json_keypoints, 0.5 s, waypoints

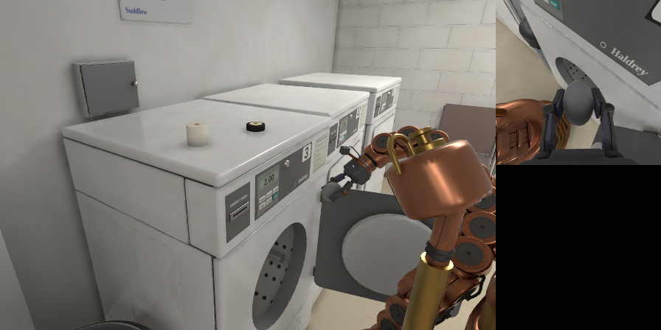R 357 -14 902, 35 66 -66, 91 -41 8, 45. Camera -223 728 1364, 76 -54 -37, -58 -82 0
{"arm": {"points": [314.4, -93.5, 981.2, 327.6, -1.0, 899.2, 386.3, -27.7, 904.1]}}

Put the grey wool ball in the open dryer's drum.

{"arm": {"points": [327.9, -68.0, 815.2, 335.7, 19.3, 728.4, 389.6, -1.9, 731.2]}}
